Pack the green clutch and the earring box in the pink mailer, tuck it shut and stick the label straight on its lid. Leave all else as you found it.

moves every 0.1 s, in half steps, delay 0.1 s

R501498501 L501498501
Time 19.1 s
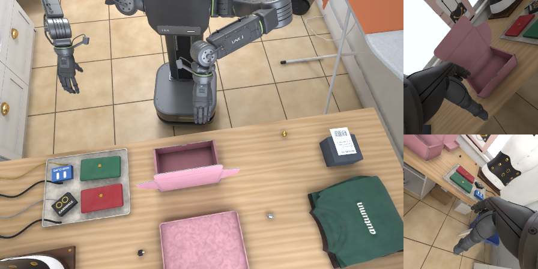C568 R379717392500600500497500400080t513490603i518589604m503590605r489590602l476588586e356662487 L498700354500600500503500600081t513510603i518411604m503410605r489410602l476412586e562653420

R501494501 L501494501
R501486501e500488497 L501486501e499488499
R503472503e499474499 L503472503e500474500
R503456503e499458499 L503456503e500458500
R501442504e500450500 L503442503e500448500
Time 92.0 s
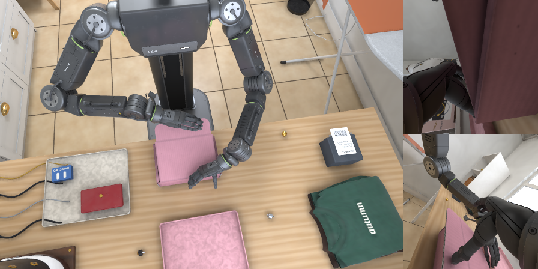C568 R488718345552585490584447487080t512478597i518600598m503601599r489601595l477596580e374701365 L503742294481570431598519493081t512511603i518412605m503410605r490410602l476412586e558714390

R491556511505498482500
R493554507503500486500t500500499 Li500497499
R496552501503500489500t501500499 Li500496499
R499552496502500490500t500501499 Li500496498
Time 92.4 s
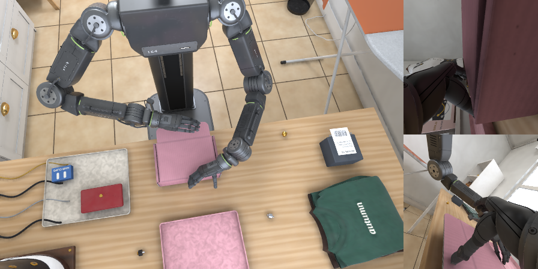C568 R487728347561579493578438487080t513478597i518600598m503601599r489601595l477596579e370700368 L503742294481570431598519493081t512511603i517412605m503410605r490410602l476412586e558714390

R500548486502500493500t501500500
R502542479t501501500 Li501498499
R503522483500500497500
R503498494t501500500 Li502499500
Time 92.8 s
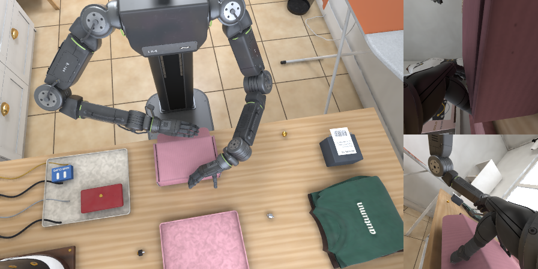C568 R487735345564577494575436486080t516478596i518600598m503601599r489601595l477597579e371696364 L504742294481570431598519493081t512511603i517410603m503410605r490410602l476412586e558714390

R503466511t498500500
R502442526t496500500
R505426537501498499500t494500501
R508422543506494497500 Li501500500
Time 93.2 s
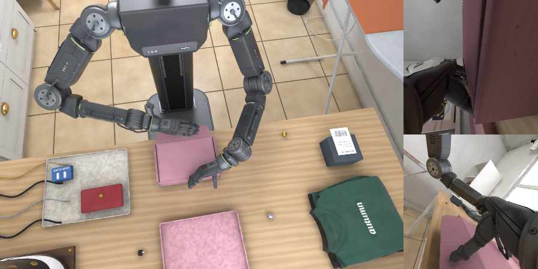C568 R487730346564576494575436486080t515478596i518600598m503601599r489601595l477597579e371697365 L503742293481570431598519493081t512511603i518410604m503410605r490410602l476412586e558714390

R516424543513490496500
R526428536520486495500t499500500 Li501501500
R529430519528482495500
R528432503531480495500t501500500 Li501501500
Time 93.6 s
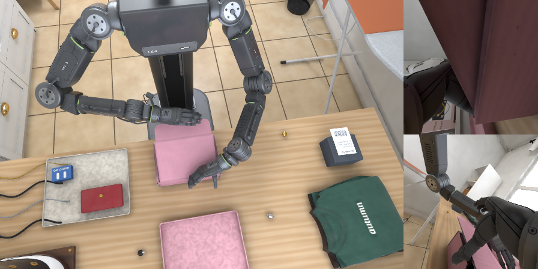C568 R490718352566575504575435485080t512478597i518600598m503601599r489601595l477597579e370699367 L503742293481570431598519493081t512511603i518411604m503410605r490410602l476412586e558714390

R520442492527482496500
R514456492521488496500 Lt500497501i500499500m500501500
R509472495 Lt500492502i500501500m500502500
R506484500506496497500 Lt501487503i500504501m500504500
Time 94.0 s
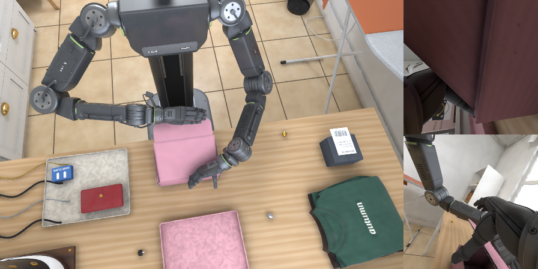C568 R493709352566572520575436482080t513478597i518600598m503601599r489601595l477597579e373690357 L503742293481570431598519493081t512510603i518411604m503411605r490410602l476412586e558714390

Li500506503
Lt501496501i500503502m500501500
Lt500503500i500500501m500499500
Lt500506499i500499500m500498500
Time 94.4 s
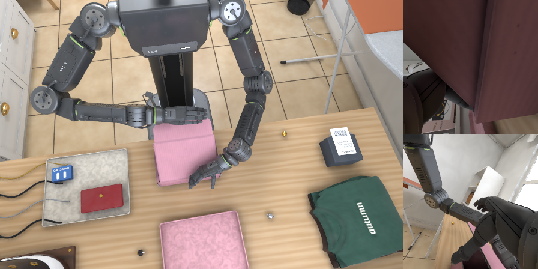C568 R494708352567571522575436483080t513478597i518600598m503601599r489601595l477597579e374690356 L503742294481570431598519493073t513500606i517415605m503414605r490410602l476412586e558714390

R502494493503500500500 Lt500506499i500498500m500498500
R503486475509496497500 Lt500505499m500498500
R504484463510496496500 Li501498499
R504494463510498493500
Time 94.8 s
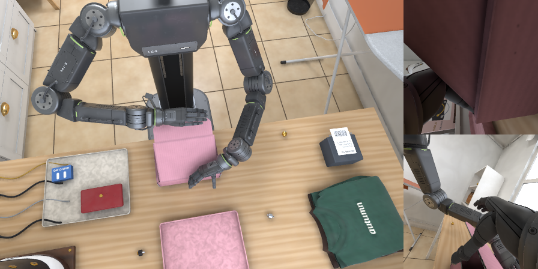C568 R494707349567570525574436482080t513478597i518600598m503601599r489601595l477597579e375691356 L503742294481570431598519493081t512507604i517414605m503412605r490410602l476412586e558714390

R501510472504504493500 Lt501502500
R499524479502510493500
R497536483497516494500e497520520
R497542486493520496500t495501500e494518520
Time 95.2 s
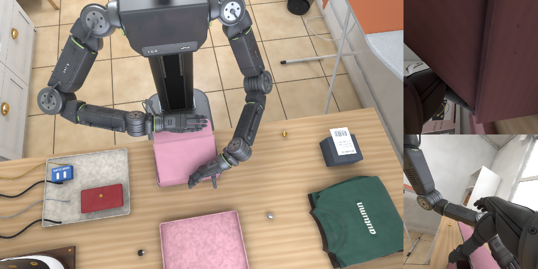C568 R494708345570567526572434478080t518478597i518600598m503601599r489601595l477597579e376695358 L503742294481570431598519493081t512510603i517415606m503411605r490410602l476412586e558714390

R499546484489524497500t494501500e493508513
R503546483486528500500t490501500e495480489
R506542483484528501500t487502500e504432449
R505540482482530501500t488501501 Lm500499500
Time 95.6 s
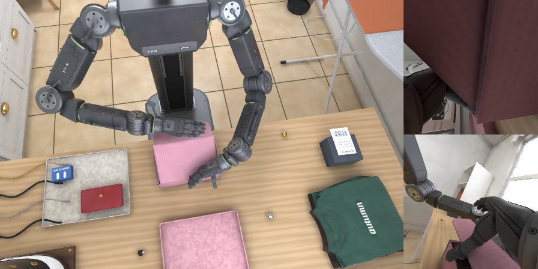C568 R494716342573567512567432471080t521478596i518600598m503601599r489601595l477597579e375695360 L504742293481570431598519493081t512510603i516416606m503411605r490410602l476412586e558714389

R503536480479532507500t488502500
R503536477476534512500t489501500
R503532477476534518500
R503530477477530519500t493501500
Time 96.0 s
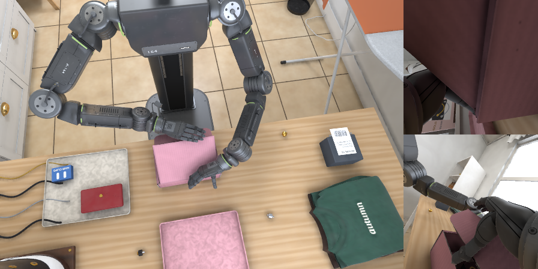C568 R494721338571570492564431466080t511479597i518600598m503601599r489601595l477597579e377683349 L504742293481570431598519493081t512510603i517416606m503410605r490410602l476412586e558714389

R503522483481522518500
R502516487486516514500
R500510492t497501500
hold
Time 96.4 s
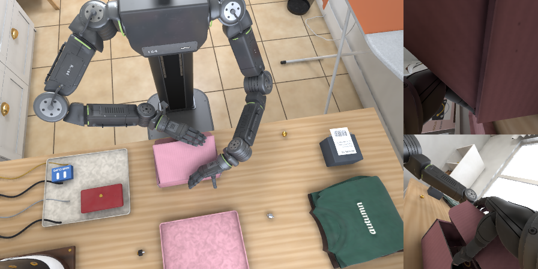C568 R495725335562574476566434464080t509479597i518600598m503601599r489601595l477597579e383679345 L504742293481570431598519493081t513509603i517415606m503410605r490410602l476412586e558714390

R499500499496502501500t498500501
Rt499500501
hold
Rt498500500
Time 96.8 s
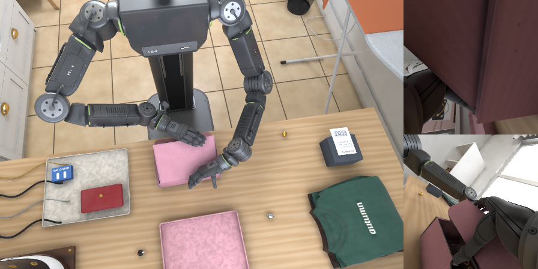C568 R494726334561575474566434464080t510478598i518600598m503601599r489601595l477597579e384679344 L504742293481570431598519493081t513509603i517415606m503410605r490410602l476412586e558714390

Rt499500500
hold
Rt500501500e490520513
Re480546531
Re472566546
Rt498501500e474572553
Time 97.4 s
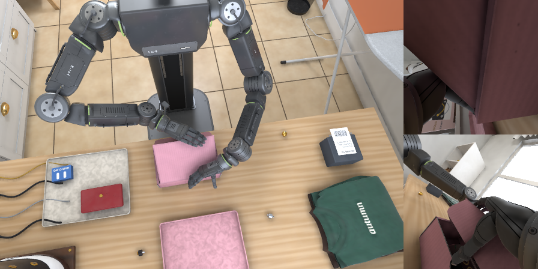C568 R494726334561575474566434464080t512478597i518600598m503601599r489601595l477597579e383682346 L504742293481570431598519493081t513509603i517415606m503410605r490410602l476412586e558714390

Rt499501500e479572556
Re485568556
Re491556548
hold
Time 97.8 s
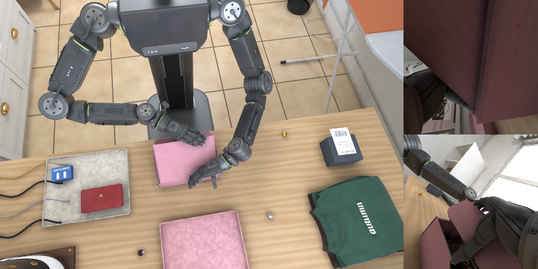C568 R494726335561575474566434465080t513479597i518600598m503601599r489601595l477597579e379693354 L504742293481570431598519493081t513509603i517415606m503410605r490410602l476412586e558714390

hold
hold
hold
R500500500
